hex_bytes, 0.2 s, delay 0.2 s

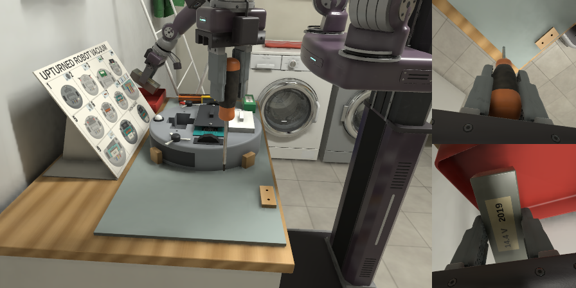R -275 342 1231, -52 84 12, -21 0 -98, 43. L 23 150 482, -1 100 0, 85 0 53, 30. Base. Camera 436, 1 46 89, 100 -3 0

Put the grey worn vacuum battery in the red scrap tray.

85E8078AB7F97F4805A4D7F68047FF800800800C80800800800
